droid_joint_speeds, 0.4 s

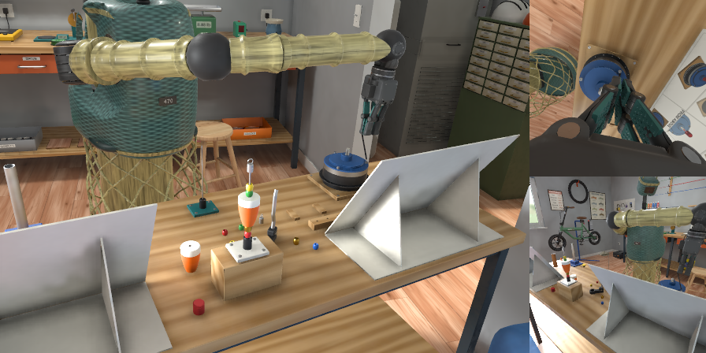R joints 101 -16 89 59 100 97 -7, 701 394 186, -1 -9 -100, 99 -12 0, 3. Torso joints 555. Camera 1502 -578 613, -72 54 -44, 58 81 5

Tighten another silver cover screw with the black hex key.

[0.06, -0.12, -0.08, -0.03, -0.16, 0.08, -1.23, 1.00, 0.000]
